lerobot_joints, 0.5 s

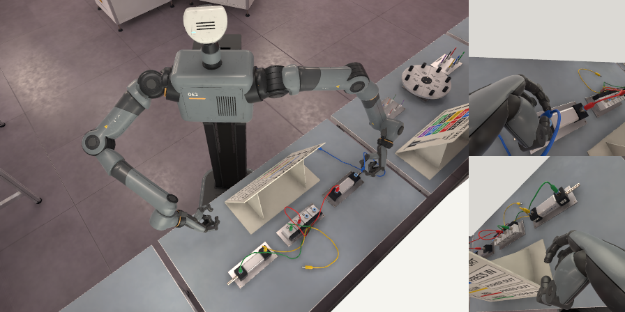R joints 48 54 -70 103 115 -48 48, 424 3 146, -73 63 -27, 60 40 -69, 12, tips 17 27 108, 26 66 109, 6 44 75, -13 40 66. L joints -31 89 -58 62 40 70 110, 177 630 97, 24 -80 -55, -83 -46 32, 0, tips 14 -36 107, 25 -56 110, 6 -45 63, -14 -43 56. Torso joints 810. Base. Camera 893 156 1314, -53 -7 -84, -6 100 -4
{"right_j1.pos": 48.4, "right_j2.pos": 53.6, "right_j3.pos": -70.1, "right_j4.pos": 103.0, "right_j5.pos": 115.3, "right_j6.pos": -47.8, "right_j7.pos": 47.6, "right_grip.pos": 12, "right_thumb_x.pos": 16.9, "right_thumb_y.pos": 26.9, "right_thumb_z.pos": 107.6, "right_index_x.pos": 25.7, "right_index_y.pos": 66.4, "right_index_z.pos": 109.4, "right_middle_x.pos": 5.6, "right_middle_y.pos": 44.1, "right_middle_z.pos": 74.9, "right_ring_x.pos": -13.1, "right_ring_y.pos": 40.3, "right_ring_z.pos": 66.2, "left_j1.pos": -31.1, "left_j2.pos": 89.4, "left_j3.pos": -58.2, "left_j4.pos": 62.3, "left_j5.pos": 39.5, "left_j6.pos": 70.1, "left_j7.pos": 110.5, "left_grip.pos": 0, "left_thumb_x.pos": 14.1, "left_thumb_y.pos": -35.6, "left_thumb_z.pos": 107.1, "left_index_x.pos": 24.7, "left_index_y.pos": -55.8, "left_index_z.pos": 110.3, "left_middle_x.pos": 5.6, "left_middle_y.pos": -45.1, "left_middle_z.pos": 62.6, "left_ring_x.pos": -13.6, "left_ring_y.pos": -42.9, "left_ring_z.pos": 55.9, "t1.pos": 809.6, "forward.pos": 0.0, "left.pos": 0.0, "turn_left.pos": 0.0}

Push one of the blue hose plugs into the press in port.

{"right_j1.pos": 48.4, "right_j2.pos": 53.6, "right_j3.pos": -70.0, "right_j4.pos": 103.0, "right_j5.pos": 115.3, "right_j6.pos": -47.8, "right_j7.pos": 47.6, "right_grip.pos": 13, "right_thumb_x.pos": 16.8, "right_thumb_y.pos": 26.9, "right_thumb_z.pos": 107.6, "right_index_x.pos": 25.4, "right_index_y.pos": 66.4, "right_index_z.pos": 109.4, "right_middle_x.pos": 5.6, "right_middle_y.pos": 44.1, "right_middle_z.pos": 75.0, "right_ring_x.pos": -13.3, "right_ring_y.pos": 40.6, "right_ring_z.pos": 66.0, "left_j1.pos": -30.6, "left_j2.pos": 90.5, "left_j3.pos": -58.6, "left_j4.pos": 65.6, "left_j5.pos": 38.2, "left_j6.pos": 69.9, "left_j7.pos": 113.5, "left_grip.pos": 1, "left_thumb_x.pos": 18.4, "left_thumb_y.pos": -43.9, "left_thumb_z.pos": 103.8, "left_index_x.pos": 23.7, "left_index_y.pos": -45.6, "left_index_z.pos": 104.0, "left_middle_x.pos": 5.6, "left_middle_y.pos": -45.2, "left_middle_z.pos": 62.5, "left_ring_x.pos": -13.6, "left_ring_y.pos": -42.9, "left_ring_z.pos": 55.8, "t1.pos": 809.5, "forward.pos": 0.0, "left.pos": 0.0, "turn_left.pos": 0.0}
